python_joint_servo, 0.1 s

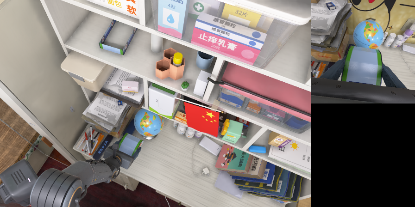R joints -68 20 145 9 -30 -3, 236 478 1007, 34 63 -70, 87 -49 -1, 95. Torso joints 730. Camera 328 41 2314, 4 46 -89, 100 -7 1
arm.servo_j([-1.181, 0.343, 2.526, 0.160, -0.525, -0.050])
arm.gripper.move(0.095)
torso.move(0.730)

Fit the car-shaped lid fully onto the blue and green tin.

arm.servo_j([-1.137, 0.172, 2.503, 0.128, -0.294, -0.055])
arm.gripper.move(0.086)
